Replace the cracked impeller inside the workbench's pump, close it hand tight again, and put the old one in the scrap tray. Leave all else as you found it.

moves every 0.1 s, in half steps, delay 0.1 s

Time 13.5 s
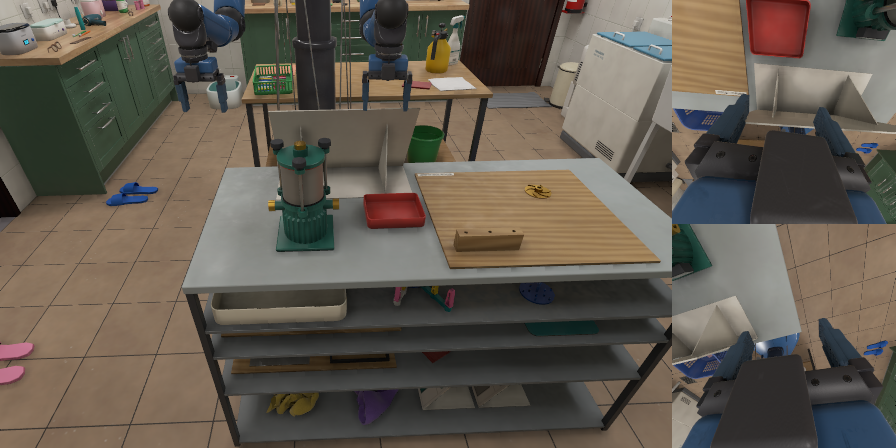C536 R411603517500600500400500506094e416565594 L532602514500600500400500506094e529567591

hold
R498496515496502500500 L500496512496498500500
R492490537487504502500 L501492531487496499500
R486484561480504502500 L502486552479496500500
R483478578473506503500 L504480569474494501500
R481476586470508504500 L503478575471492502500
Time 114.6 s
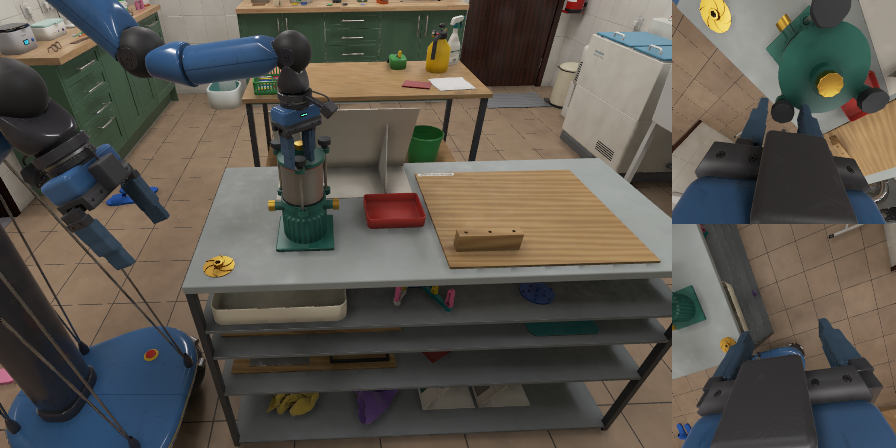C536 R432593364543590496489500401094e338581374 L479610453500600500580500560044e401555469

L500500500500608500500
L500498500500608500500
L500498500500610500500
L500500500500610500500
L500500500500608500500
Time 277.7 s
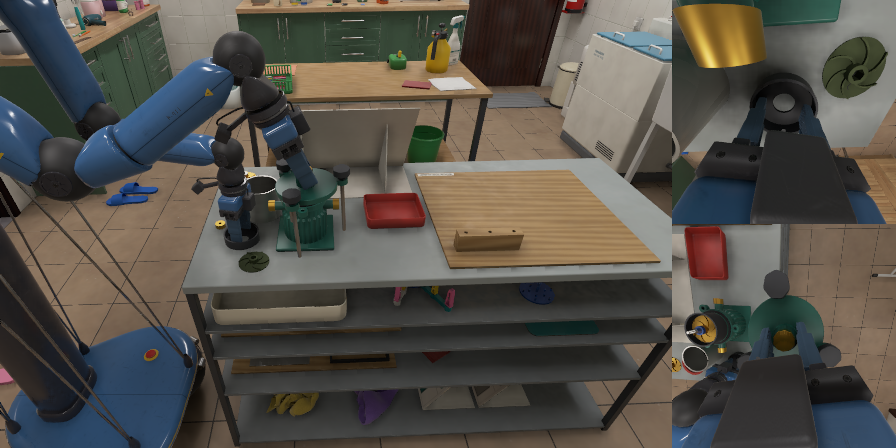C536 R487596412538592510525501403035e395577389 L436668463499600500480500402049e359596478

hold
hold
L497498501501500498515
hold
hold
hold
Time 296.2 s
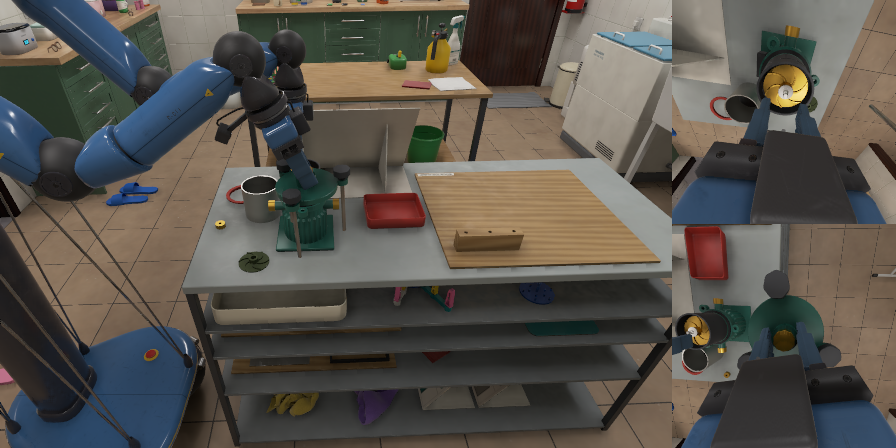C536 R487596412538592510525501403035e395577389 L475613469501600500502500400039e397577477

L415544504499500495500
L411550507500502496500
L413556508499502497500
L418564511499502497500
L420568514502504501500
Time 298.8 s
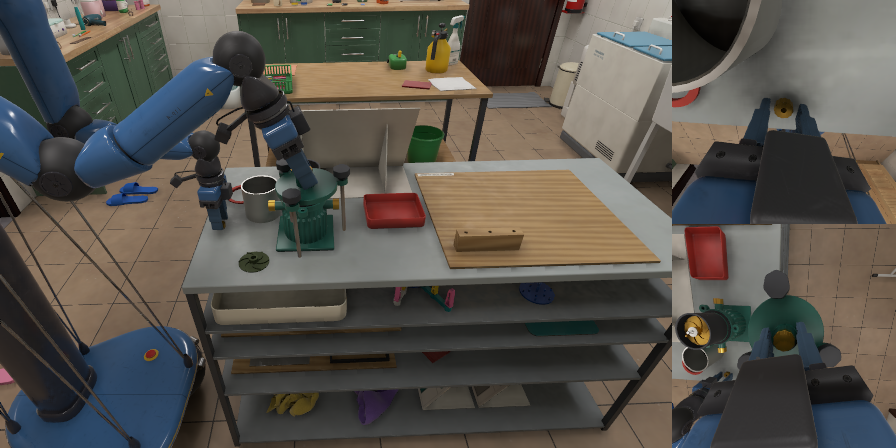C536 R487596412538592510525501403035e395577389 L419670478500600500495500400039e340599482

L497502501
hold
hold
L500498500501500498461
hold
hold
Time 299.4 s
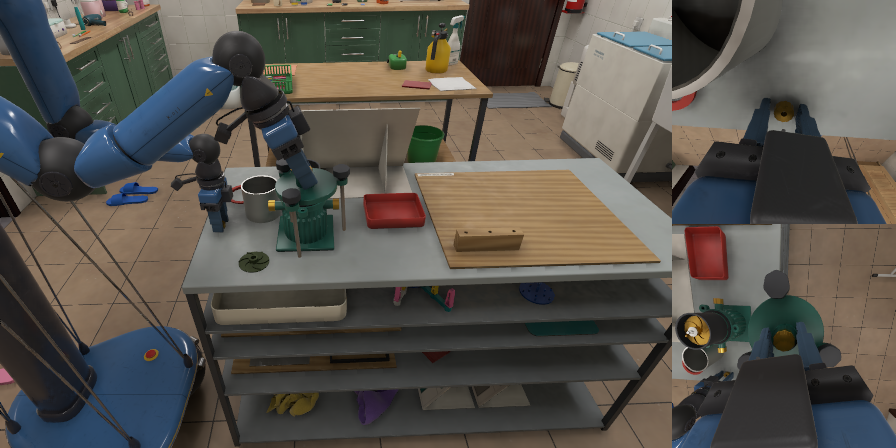C536 R487596412538592510525501403035e395577389 L419672478500600500495500400039e340599482

hold
hold
hold
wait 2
L498474499
L500446500
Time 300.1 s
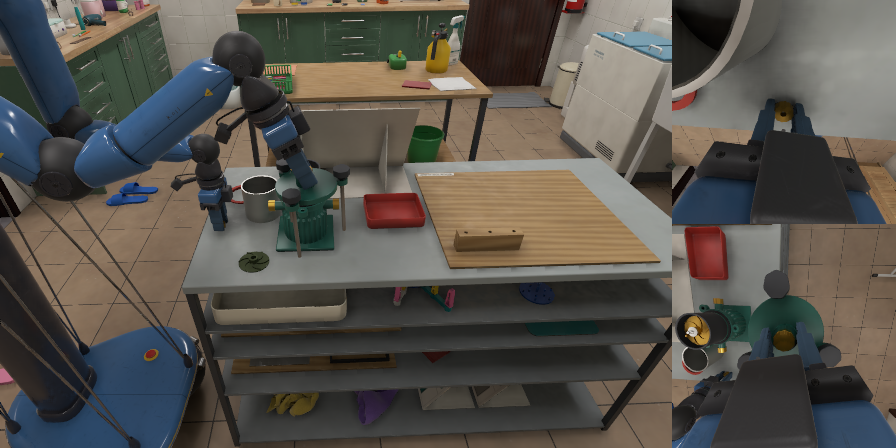C536 R487596412538592510525501403035e395577389 L419671478500600500495500400027e339599482

L505432499500498500500
L512430495500496500500
L533428491498488496500
L552424486497480494500
L562420485497478494500
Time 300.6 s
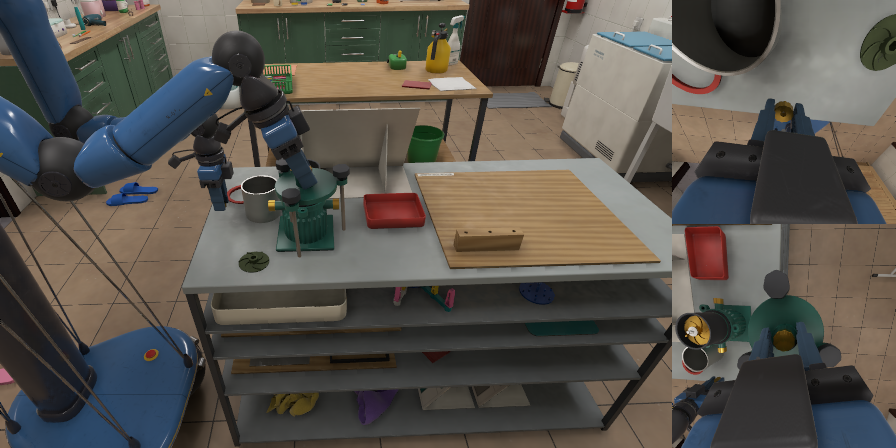C536 R487596412538592510525501403035e395577389 L424652477503600499502499400027e341599482

L563420483498476492500
L565422484498476492500
L567422483497476494500
L571428485497476494500
L574434487498476492500
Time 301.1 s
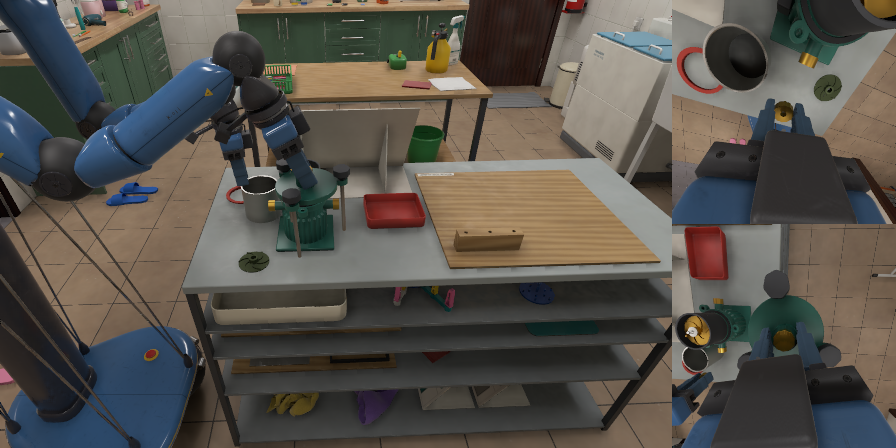C536 R487596412538592510525501403035e395577389 L443631472510599498524496403027e358596480

L569446491499474497500
L561458494499470502500
L554464494498468503500
L550468497499468506500
L552470498499466509500
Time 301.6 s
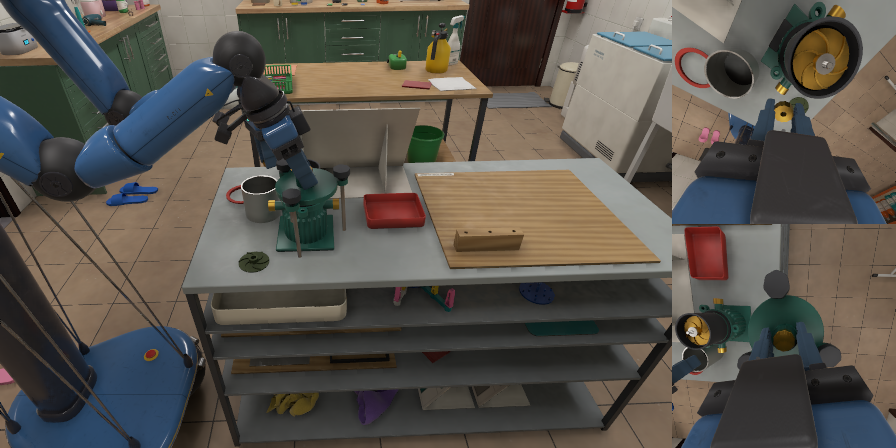C536 R487596412538592510525501403035e395577389 L461618470510600500550495414027e378589478

L552472498498466508500
L555476497498466508500
L554478499499468506500
L542482499500476504500
L529488498498482503500
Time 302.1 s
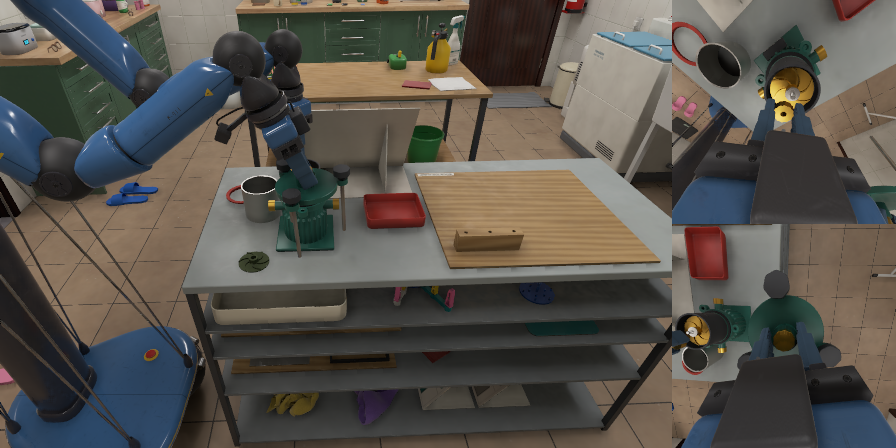C536 R487596412538592510525501403035e395577389 L476612469502600501575499433027e397577477

L514492499
L502494501500498500500
L497498501
hold
L498498499
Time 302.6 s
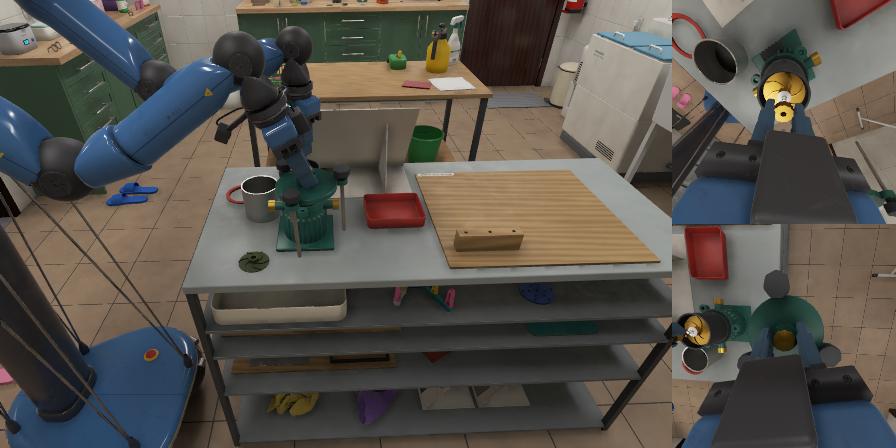C536 R487596412538592510525501403035e395577389 L479611469500600500578500438027e401573477

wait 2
L497512501
L497526501
L497528501
L498524499
L498520499
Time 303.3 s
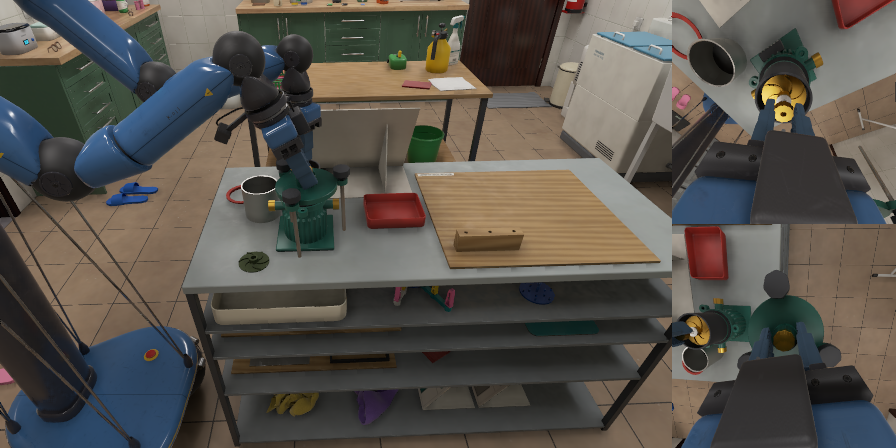C536 R487596412538592510525501403035e395577389 L479616469500600500578500438027e401573477

L497516501
L497508501
hold
hold
L498500499500502500500
L498500499500516500500
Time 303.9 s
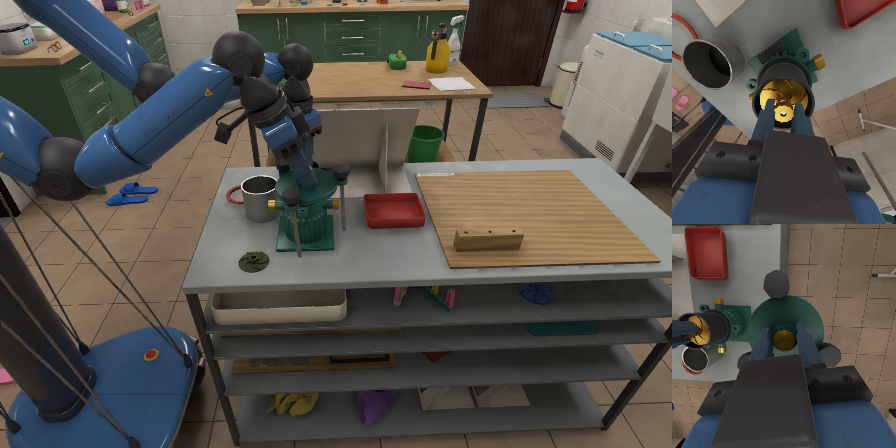C536 R487596412538592510525501403035e395577389 L479619469500600500578500438027e400574477

L498500499500534500500
L498500499500566500500
L498500499500596500500
L497500501498608499500
L497500501498608499500
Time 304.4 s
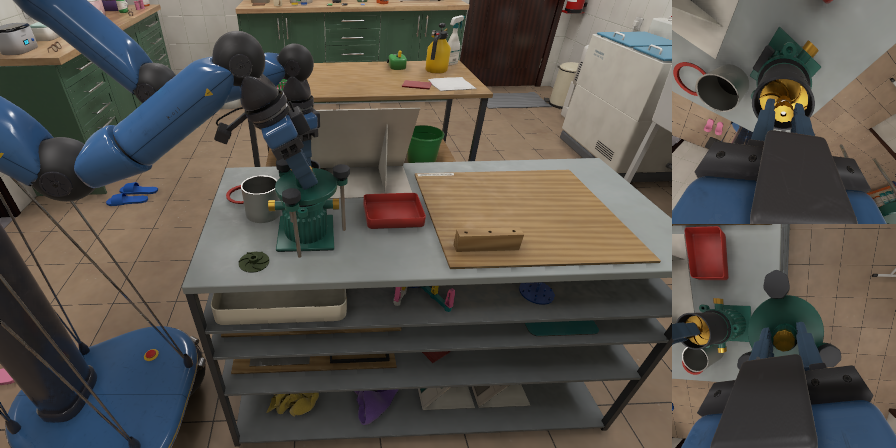C536 R487596412538592510525501403035e395577389 L479619469500600500540500408027e400574476

L497500501500608500500
L497500501500608500500
L497500501500610500500
L497500501500610500500
L497500501500608500500
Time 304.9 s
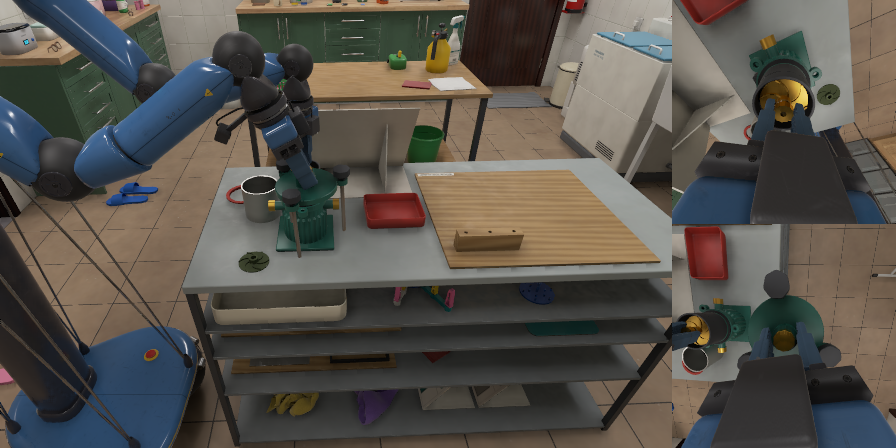C536 R487596412538592510525501403035e395577389 L479619469500600500441500419027e400574476

L496500502500608500500
L498500503500610500500
L498500503500610500500
L499500502500608500500
L499500502500608500500
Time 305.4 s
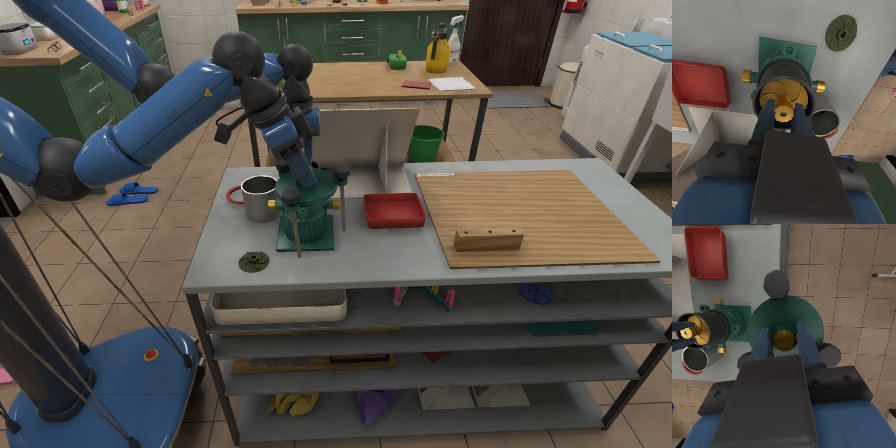C536 R487596412538592510525501403035e395577389 L478619469500600500401500510027e400574476

L499500502500610500500
L501500503500610500500
L501500503500604500500
L501500503500594500500
L501500503500558500500
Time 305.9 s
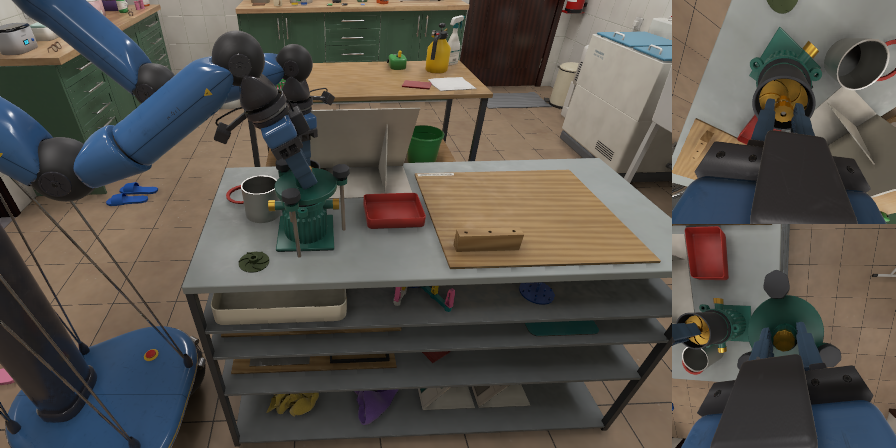C536 R487596412538592510525501403035e395577389 L478619469500600500458500591027e400574477

hold
L502500501500502500500
hold
L502500501500500500515
L502500501500500500511
L502500501500498500500
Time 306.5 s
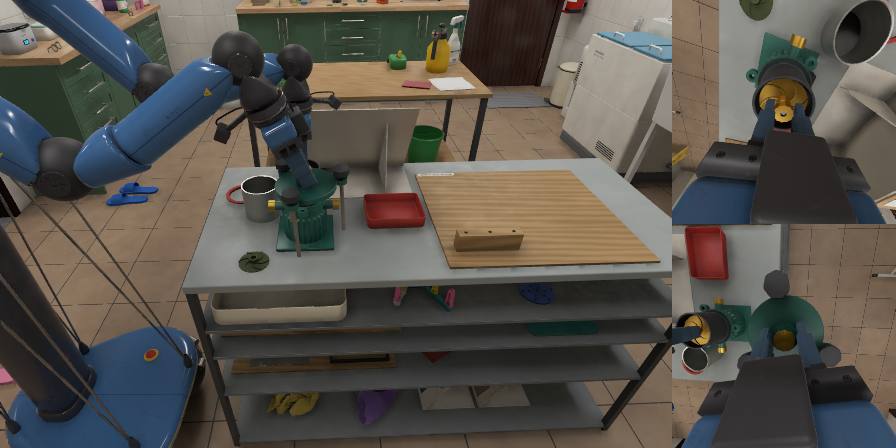C536 R487596412538592510525501403035e395577389 L478619469500600500483500598027e400574477

hold
L499498502500492500500
L497496501500454500500
L497496498500412500500
L497498498500394500500
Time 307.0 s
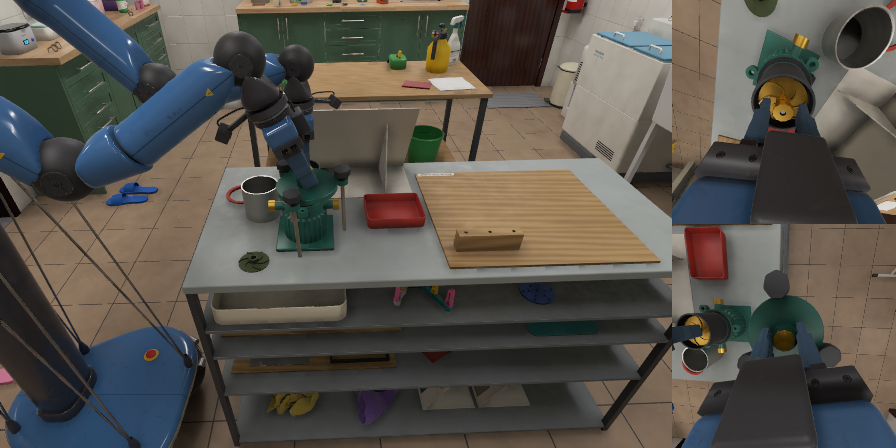C536 R487596412538592510525501403035e395577389 L479620469500600500467500595038e400574477

L498500499500392500500
L499500502500390500500
L499498502500390500500
L498498499500392500500
L498498499502392501500
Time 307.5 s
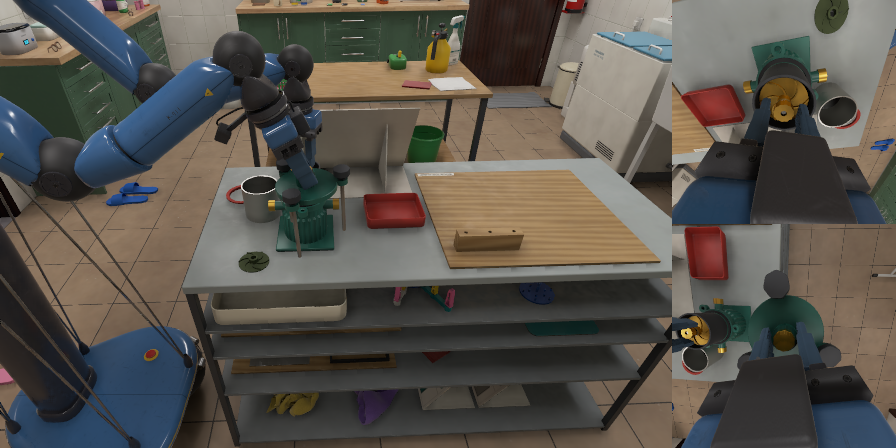C536 R487596412538592510525501403035e395577389 L479620469500600499402500520038e400574477

L498498499502390501500
L498498499500390500500
L497498501500392500500
L499498502500392500500
L499498502500390500500
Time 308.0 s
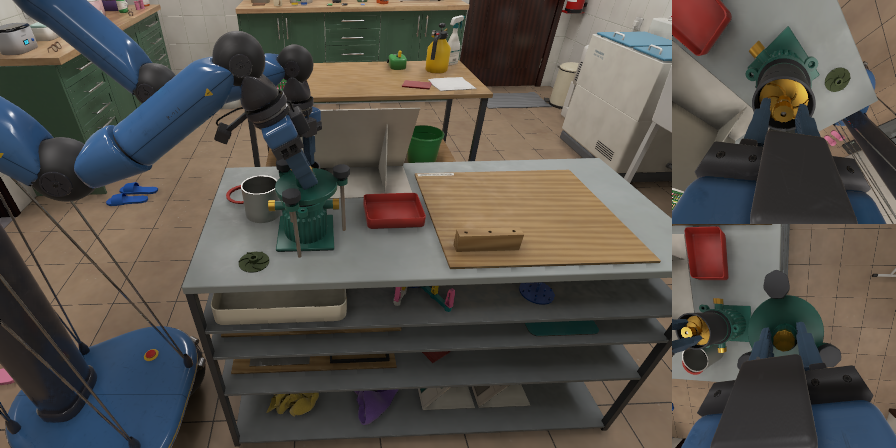C536 R487596412538592510525501403035e395577389 L479619469500600500433500426038e400574477

L497498501500390500500
L498498499500392500500
L498498499500392500500
L498498499500390500500
L497498501500390500500
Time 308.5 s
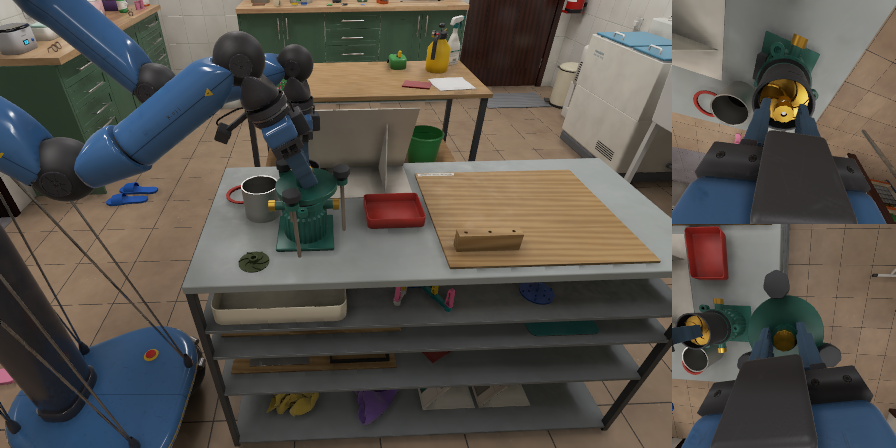C536 R487596412538592510525501403035e395577389 L479619469500600500530500405038e400574477

L497498501500392500500
L497498501500392500500
L498500499500390500500
L498500499500390500500
L500498500500392500500
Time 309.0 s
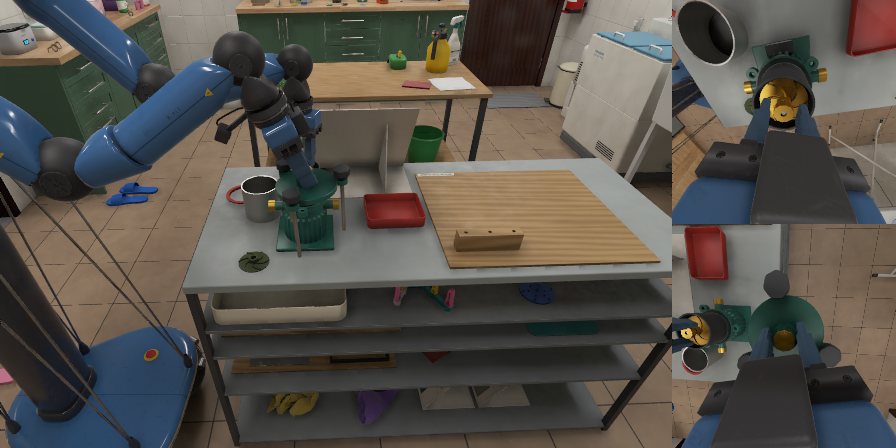C536 R487596412538592510525501403035e395577389 L478620469500600500598500479038e400574477

L499496502500392500500
L497498501500392500500
L497500501500392500500
L498498499502402501500
L498498499502420501500
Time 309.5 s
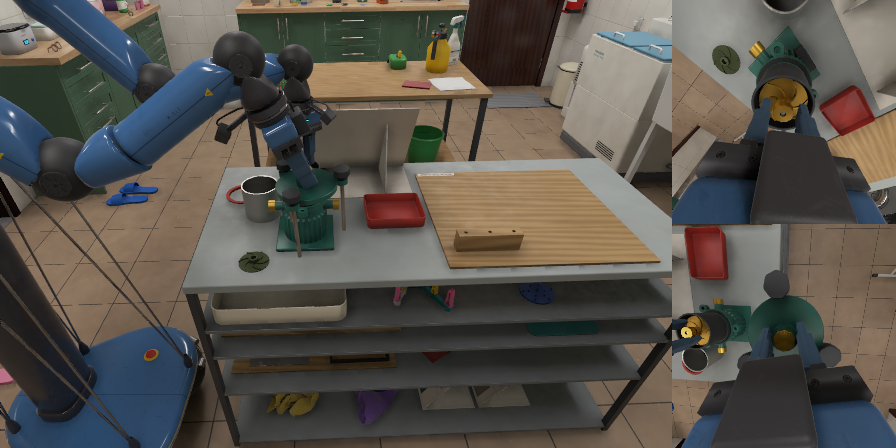C536 R487596412538592510525501403035e395577389 L479620469500600500568500574038e400574477

L498498499500454500500
hold
hold
L497498501500500500462
hold
hold
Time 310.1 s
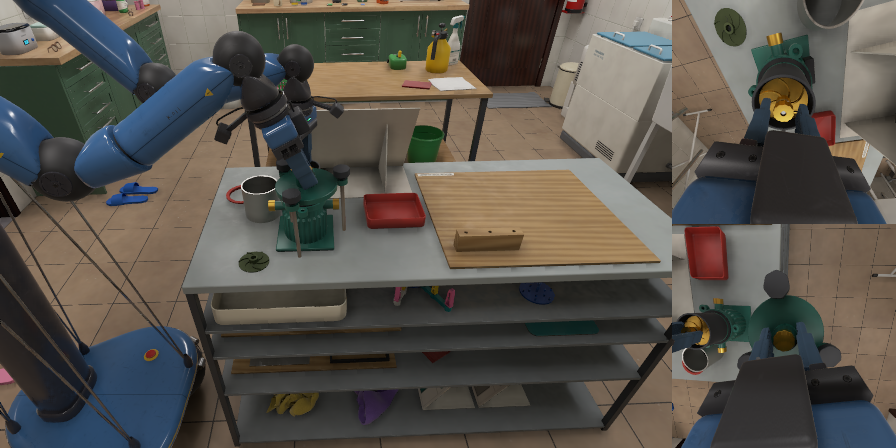C536 R487596412538592510525501403035e395577389 L479619469499600500535500594038e400574477

hold
hold
hold
L499498502501508498500
L499498502501546498500
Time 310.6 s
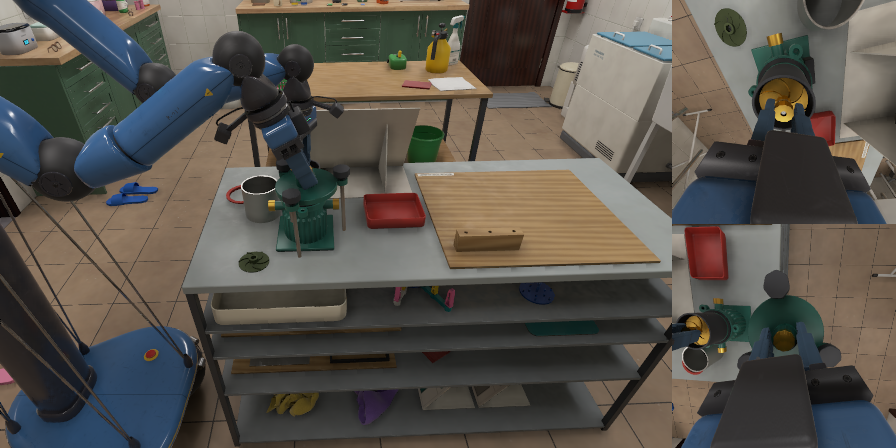C536 R487596412538592510525501403035e395577389 L478619469499600500535500594027e400574477

L499498502500588500500
L499498502500606500500
L500498500498608499500
L500498500498608499500
L499498502500608500500
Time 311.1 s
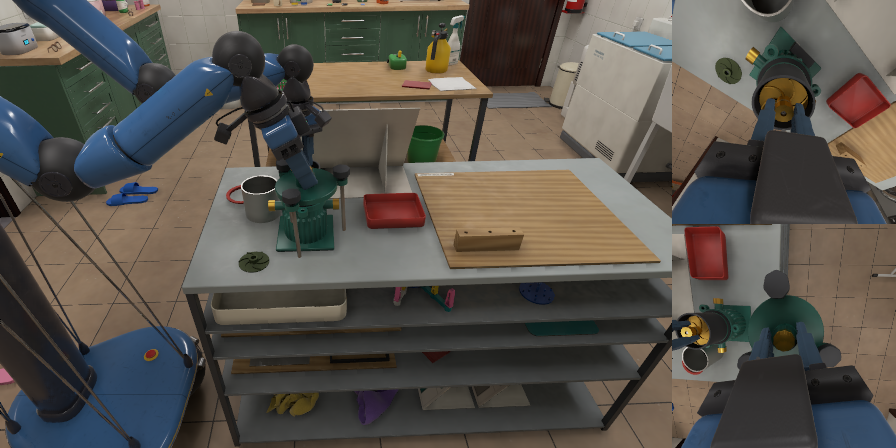C536 R487596412538592510525501403035e395577389 L478619469500600500590500543027e400574477

L499498502500610500500
L499498502498610499500
L499498502500610500500
L499498502500608500500
L500498500498608499500
